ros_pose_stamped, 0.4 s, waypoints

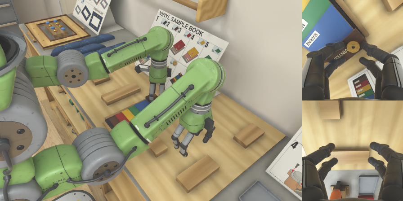R 493 -231 884, 0 0 -100, 100 2 0, 71, tips 18 -43 147, 18 43 147, -18 43 146, -18 -43 146. L 576 52 838, 0 0 -100, 69 72 0, 33, tips 19 24 147, 18 -25 147, -18 -24 146, -18 23 146. Base. Camera 120 -510 1447, 45 60 -66, 81 -59 2
right_pose: {position: {x: 0.4925, y: -0.2309, z: 0.8839}, orientation: {x: 0.701, y: 0.713, z: 0.000, w: 0.003}}
right_gripper: {position: 0.0706}
right_thumb: {thumb_x: 0.0184, thumb_y: -0.0434, thumb_z: 0.1468}
right_index: {index_x: 0.0184, index_y: 0.0432, index_z: 0.1468}
right_middle: {middle_x: -0.0184, middle_y: 0.0427, middle_z: 0.1465}
right_ring: {ring_x: -0.0184, ring_y: -0.0428, ring_z: 0.1464}
left_pose: {position: {x: 0.5760, y: 0.0516, z: 0.8377}, orientation: {x: -0.372, y: -0.928, z: 0.001, w: 0.000}}
left_gripper: {position: 0.0334}
left_thumb: {thumb_x: 0.0188, thumb_y: 0.0245, thumb_z: 0.1468}
left_index: {index_x: 0.0184, index_y: -0.0250, index_z: 0.1472}
left_middle: {middle_x: -0.0184, middle_y: -0.0237, middle_z: 0.1464}
left_ring: {ring_x: -0.0184, ring_y: 0.0234, ring_z: 0.1463}
base: {forward: 0.0000, left: 0.0000, turn_left: 0.000}

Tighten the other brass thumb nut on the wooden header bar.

right_pose: {position: {x: 0.4924, y: -0.2311, z: 0.8841}, orientation: {x: 0.701, y: 0.713, z: 0.000, w: 0.002}}
right_gripper: {position: 0.0708}
right_thumb: {thumb_x: 0.0184, thumb_y: -0.0435, thumb_z: 0.1469}
right_index: {index_x: 0.0184, index_y: 0.0446, index_z: 0.1466}
right_middle: {middle_x: -0.0184, middle_y: 0.0428, middle_z: 0.1464}
right_ring: {ring_x: -0.0184, ring_y: -0.0429, ring_z: 0.1463}
left_pose: {position: {x: 0.5804, y: 0.0668, z: 0.8379}, orientation: {x: 0.080, y: -0.997, z: -0.003, w: 0.001}}
left_gripper: {position: 0.0327}
left_thumb: {thumb_x: 0.0188, thumb_y: 0.0252, thumb_z: 0.1468}
left_index: {index_x: 0.0184, index_y: -0.0244, index_z: 0.1471}
left_middle: {middle_x: -0.0184, middle_y: -0.0241, middle_z: 0.1465}
left_ring: {ring_x: -0.0184, ring_y: 0.0232, ring_z: 0.1462}
base: {forward: 0.0004, left: 0.0004, turn_left: 0.000}
